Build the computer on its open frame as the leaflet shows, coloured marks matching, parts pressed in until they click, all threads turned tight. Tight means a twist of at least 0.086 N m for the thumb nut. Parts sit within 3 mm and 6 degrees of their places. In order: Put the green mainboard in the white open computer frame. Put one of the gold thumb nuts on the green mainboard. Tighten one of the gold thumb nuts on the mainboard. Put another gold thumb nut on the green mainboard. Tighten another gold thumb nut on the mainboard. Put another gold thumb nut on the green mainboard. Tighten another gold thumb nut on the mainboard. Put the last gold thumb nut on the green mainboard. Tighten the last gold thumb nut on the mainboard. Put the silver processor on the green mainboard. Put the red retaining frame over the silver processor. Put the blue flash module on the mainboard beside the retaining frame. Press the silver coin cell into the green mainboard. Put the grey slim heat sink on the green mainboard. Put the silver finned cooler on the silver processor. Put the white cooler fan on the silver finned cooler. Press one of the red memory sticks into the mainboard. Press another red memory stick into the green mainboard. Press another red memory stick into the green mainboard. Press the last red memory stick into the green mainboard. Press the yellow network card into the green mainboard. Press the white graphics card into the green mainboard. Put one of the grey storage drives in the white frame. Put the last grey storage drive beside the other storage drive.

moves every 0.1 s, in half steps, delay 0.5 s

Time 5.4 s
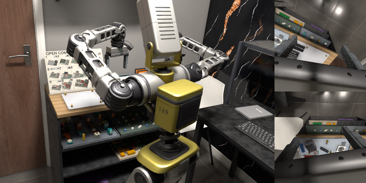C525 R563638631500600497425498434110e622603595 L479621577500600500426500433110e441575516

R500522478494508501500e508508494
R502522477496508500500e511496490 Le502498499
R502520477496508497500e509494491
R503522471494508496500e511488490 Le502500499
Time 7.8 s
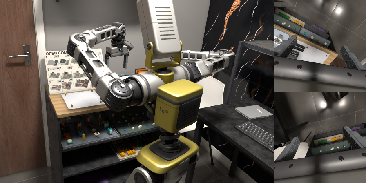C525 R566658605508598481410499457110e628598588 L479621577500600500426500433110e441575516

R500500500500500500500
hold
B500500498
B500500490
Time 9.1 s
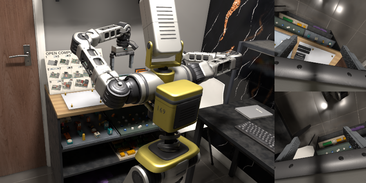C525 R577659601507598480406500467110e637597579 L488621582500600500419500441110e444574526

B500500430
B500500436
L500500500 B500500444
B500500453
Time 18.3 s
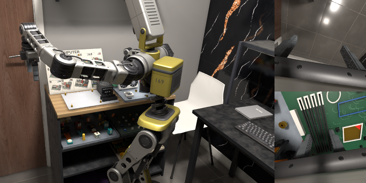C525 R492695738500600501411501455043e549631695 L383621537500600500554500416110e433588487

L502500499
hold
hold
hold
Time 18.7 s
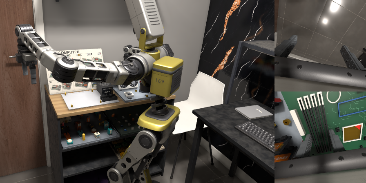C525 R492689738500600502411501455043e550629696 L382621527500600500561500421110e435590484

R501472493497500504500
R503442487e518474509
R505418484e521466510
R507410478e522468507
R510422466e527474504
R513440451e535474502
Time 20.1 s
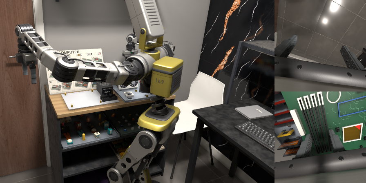C525 R496664720499600502411500455043e564618697 L383621527500600500561500421110e435589484

R421508428
R414508436e401534490
R409510441e402514489
R407512446e404506484
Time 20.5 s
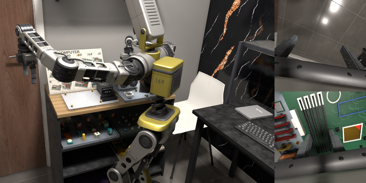C525 R491664698500600502410501456043e563620697 L383621527500600500561500421110e435589484

R408514448e406512474
R408518448e408514466
R408518448e413512461
R412520446e415508456
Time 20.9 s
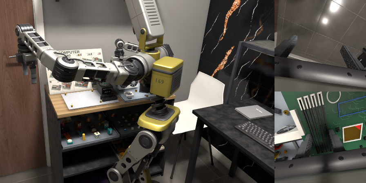C525 R475667682500600500410500456043e543629696 L383621527500600500561500421110e435589484

R420520444
R429524444
R444538452
R462554461
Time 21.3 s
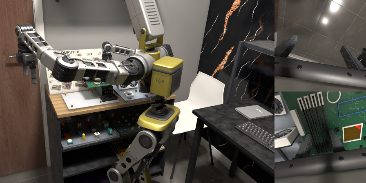C525 R457670672501600500410501456043e522632690 L382621527500600500561500421110e435589484

R478556475 L500500500
R488544486
R495524494
hold
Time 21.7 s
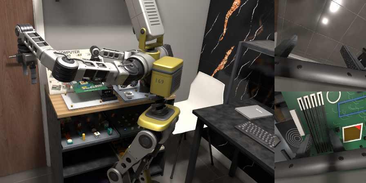C525 R437676658500600500410500456043e505633679 L382621527500600500561500421110e435589484

hold
hold
R500506500
R502514499
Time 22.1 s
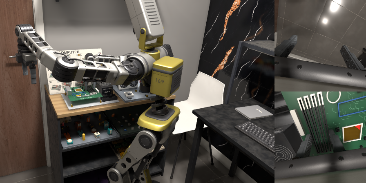C525 R431688652500600500410500456043e500638673 L382621527500600500561500421110e435589484

R502514499
R500508500
R500506500
R500506500
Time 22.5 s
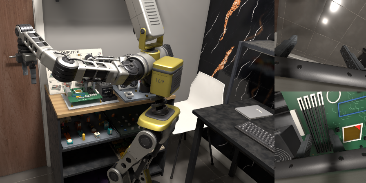C525 R431689652500600500410500456043e500638672 L382621527500600500561500421110e435589484

R500504500
hold
hold
hold
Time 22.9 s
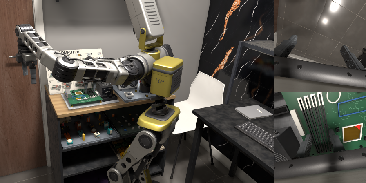C525 R431692652500600500410500456043e501639672 L382621527500600500561500421110e435589484

R499502498
R499508498
R500510500
R500508500
hold
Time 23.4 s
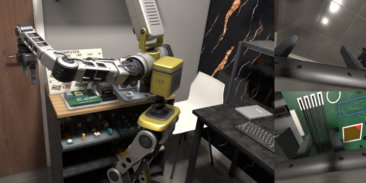C525 R431693652500600500410500456043e501640672 L382621527500600500561500421110e435589484

hold
hold
R500500500
hold
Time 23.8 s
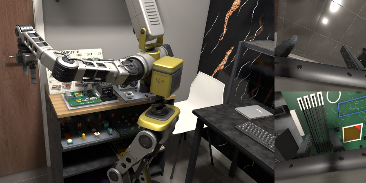C525 R431695652500600500410500456043e501641671 L382621527500600500561500421110e435589484

R500498500
hold
hold
R500502500500500500510
R500502500500500500507
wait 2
R500488500
R503464501
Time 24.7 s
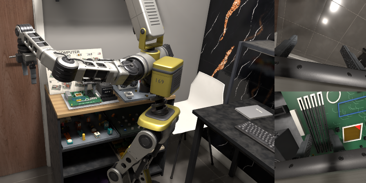C525 R431695652500600500410499456046e501641671 L382621527500600500561500421110e435589484

R514440506e508476525
R531426511e521472537
R548432520503500501500
R566450527
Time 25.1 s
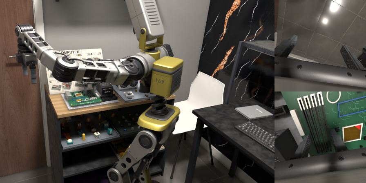C525 R431695652500600500410500456050e501641671 L382621527500600500561500421110e435589484

R581472531502498499500
R592488534503498501500
R597498536503492501495
R598500538503484501500
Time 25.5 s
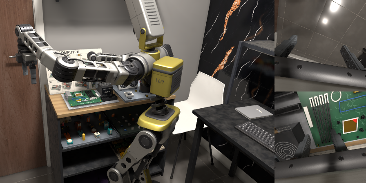C525 R436682654499600500410499456050e503637676 L382621527500600500561500421110e435589484

R596502539502476499493
R598506538502474499500
R595512537503474501493
R594518535503474501500
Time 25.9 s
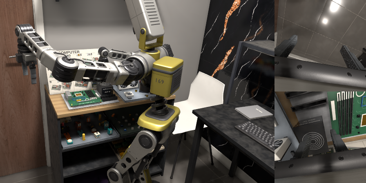C525 R454676661497600503411499454050e518636686 L382621527500600500561500421110e435589484

R594524535503474501500
R592528536503476501500
R588532536501476502500
R584534533501476502500
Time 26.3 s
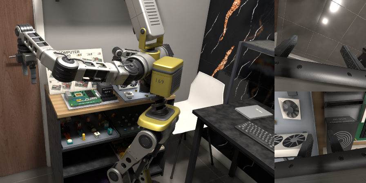C525 R475677669496600504421499439031e540632694 L382621527500600500561500421110e435589484

R572530526503480501497
R555524519503486501500
R534516514501492502500
hold
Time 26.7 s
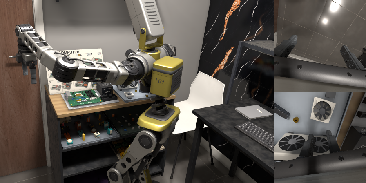C525 R496682677494600505434500425031e565622695 L382621527500600500561500421110e435589484

hold
hold
hold
hold
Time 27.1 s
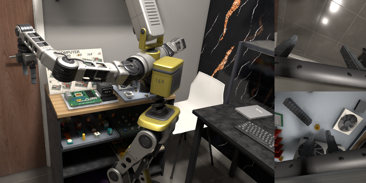C525 R510688683492599506445500417028e580608692 L382621527500600500561500421110e435589484

R500518500
R500536500
R502538499
R500530500
R500516500
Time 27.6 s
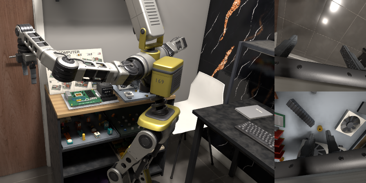C525 R511689683491599506445500416028e581606691 L382621527500600500561500421110e435589484

hold
R500500500
hold
R500500500499500498495
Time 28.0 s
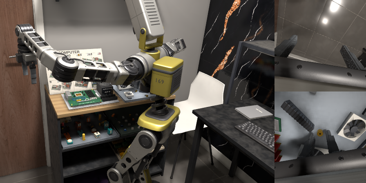C525 R511695683491599506445500416028e580609692 L382621527500600500561500421110e435589484

hold
R500500500500500500495
hold
R500500500500500500495
R500500500
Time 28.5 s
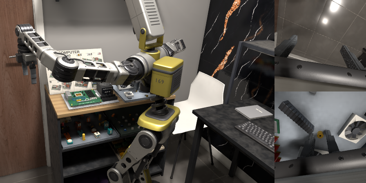C525 R511697683491599505445500416028e579610692 L382621527500600500561500421110e435589484

R500500500502500499495
hold
R500498500500500500500
R500490500
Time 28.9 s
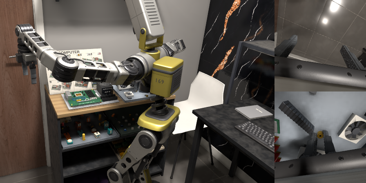C525 R511697683492600505445500416015e579610692 L382621527500600500561500421110e435589484

R500480500
R500476500
R500480500
R500488500
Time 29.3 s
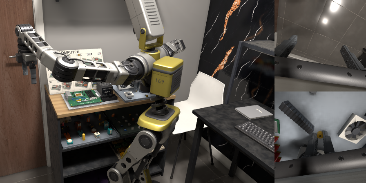C525 R511697683492600506445501416015e579611692 L382621527500600500561500421110e435589484

R500496500
hold
hold
R486482489500498500500
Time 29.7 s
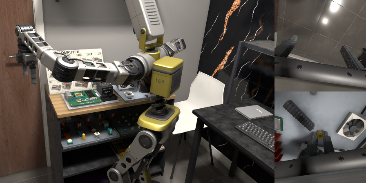C525 R511693683492600506445500416015e580609692 L382621527500600500561500421110e435589484

R466462477500494500500
R442458466500488500500
R422462461500484500500
R408466464500482500500e413568519
R402468471500482500500
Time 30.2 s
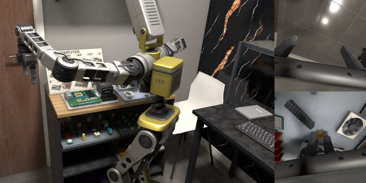C525 R511692683492600506445500416015e580608692 L382621527500600500561500421110e435589484

R400468479501482502500
R399470486501480502500
R397476492500480500500
R395484497500480500500
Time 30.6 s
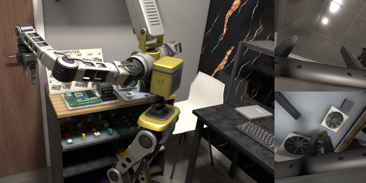C525 R499683676491600505452500412015e572617694 L382621527500600500561500421110e435589484

R393492501501480502500
R393498501501482502500
R397504501501482502500
R401514499501482502500
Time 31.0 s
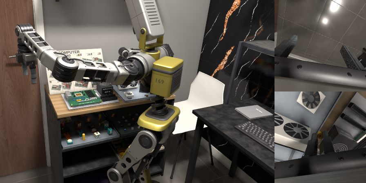C525 R477676671491599504466500406015e549629696 L382621527500600500561500421110e435589484

R418534497501484502500
R437550496501488502500
R461554498499492503500
R478548500
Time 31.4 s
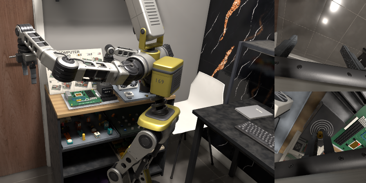C525 R457674671491600502478500402015e526632691 L382621527500600500561500421110e435589484

R491530500501498502500
hold
hold
hold
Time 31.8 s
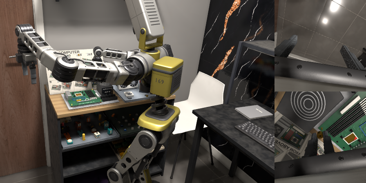C525 R435680670491600501492500400015e511633684 L382621527500600500561500421110e435589484

hold
hold
R500508500
R501516502500502500500
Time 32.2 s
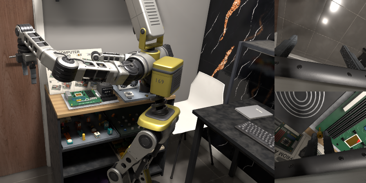C525 R432687669490599501494500400015e509636681 L382621527500600500561500421110e435589484

R500516500
R500512500
R500510500
R500508500
R500506500
hold
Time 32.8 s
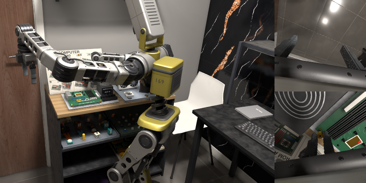C525 R432689670489599501494500400015e509636681 L382621527500600500561500421110e435589484

hold
hold
R500504500
R500506500
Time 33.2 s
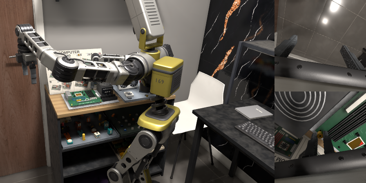C525 R432691670489599501493500400015e509637681 L382621527500600500561500421110e435589484

hold
R503502501500500500510
R503502501500500500508
R500500500
hold
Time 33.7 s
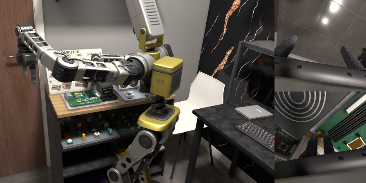C525 R432691670489599501493500400015e509637681 L382621527500600500561500421110e435589484

hold
R500500500499500494500
R500500500500500487500
R502500499499500485500
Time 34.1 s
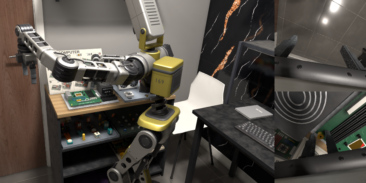C525 R433692670489599501493500400023e510638681 L382621527500600500561500421110e435589484

R502498499498500487500
hold
hold
hold
Re499486507
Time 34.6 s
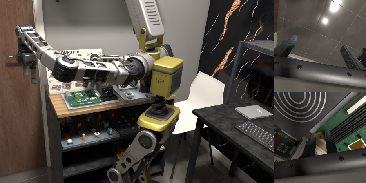C525 R432692670494600501493500400023e507637679 L382621527500600500561500421110e435589484

R500502500e497472513
Re494464514
Re493464513
R501500502500500500500e495462512
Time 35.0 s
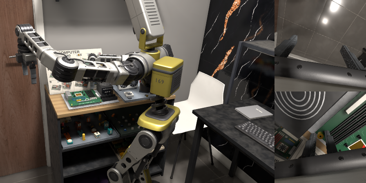C525 R433692670500600500493500400023e504636678 L382621527500600500561500421110e435589484

Re493464508
Re492464506
hold
hold
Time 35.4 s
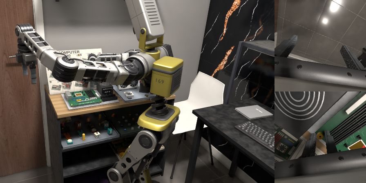C525 R433692670500600500494500400023e504631680 L382621527500600500561500421110e435589484

R500500500500492500500
R500500500500454500500e498492501
R500500500500414500500
R500498500500396500500
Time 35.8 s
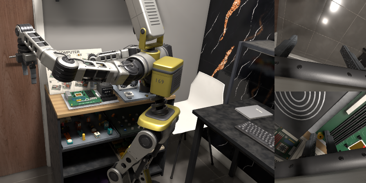C525 R433692670500600500494500400023e502623682 L382621527500600500561500421110e435589484

R500500500500394500500
R500500500500394500500e497496499
R500500500500394500500
R499500498500392500500
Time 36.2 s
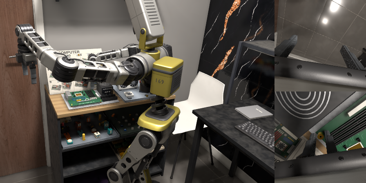C525 R433692670500600500508500400023e502622682 L382621527500600500561500421110e435589484

R500502500500392500500e496492500
R500500500500392500500
R500498500500400500500
R500500500500438500500
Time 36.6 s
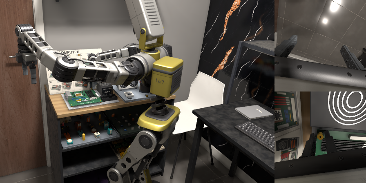C525 R433692670500600500570500429023e502621682 L382621527500600500561500421110e435589484

R500500500
hold
hold
R500500500500500500495
